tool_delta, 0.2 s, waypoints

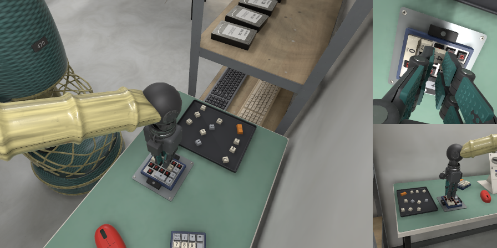R -42 588 305, 0 100 0, 88 0 -48, 14. Camera 658, 3 81 58, 100 -3 0

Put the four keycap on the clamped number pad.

R500500515500499500487
